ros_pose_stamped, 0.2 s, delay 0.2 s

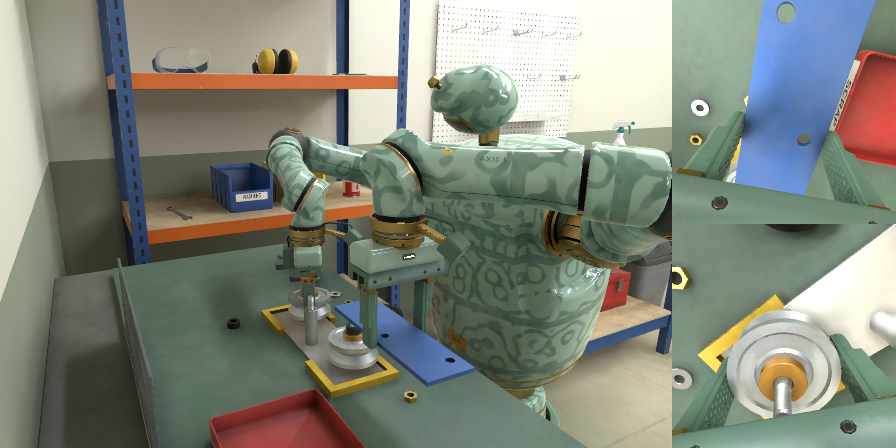R 461 -73 58, -2 1 -100, 41 91 0, 78. L 483 237 149, 0 1 -100, 100 -2 0, 66. Base. Camera 822 716 446, -45 -85 -26, -88 47 0
right_pose: {position: {x: 0.4611, y: -0.0732, z: 0.0584}, orientation: {x: -0.212, y: -0.977, z: -0.004, w: 0.009}}
right_gripper: {position: 0.0780}
left_pose: {position: {x: 0.4827, y: 0.2372, z: 0.1485}, orientation: {x: -0.715, y: -0.700, z: -0.001, w: 0.003}}
left_gripper: {position: 0.0659}
base: {forward: 0.0000, left: 0.0000, turn_left: 0.000}

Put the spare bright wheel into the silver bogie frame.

right_pose: {position: {x: 0.4608, y: -0.0736, z: 0.0548}, orientation: {x: -0.212, y: -0.977, z: -0.005, w: 0.008}}
right_gripper: {position: 0.0692}
left_pose: {position: {x: 0.4818, y: 0.2369, z: 0.1510}, orientation: {x: -0.715, y: -0.700, z: -0.002, w: 0.003}}
left_gripper: {position: 0.0555}
